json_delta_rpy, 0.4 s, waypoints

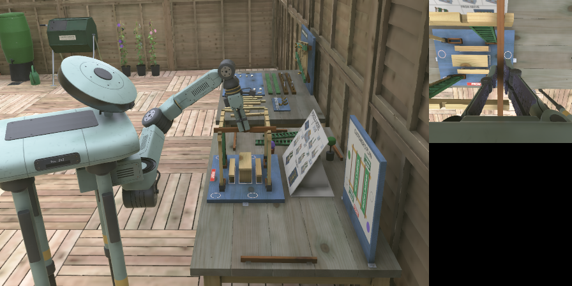R 707 166 324, 23 -10 -97, -41 -91 0, 12. Base. Camera 10 -1353 962, 32 86 -39, 93 -37 -4

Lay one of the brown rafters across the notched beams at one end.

{"arm": {"position": {"x": -0.6, "y": 1.0, "z": -1.7}, "rotation": {"roll": 0.1, "pitch": 0.2, "yaw": -0.2}, "grip": 0.00}}
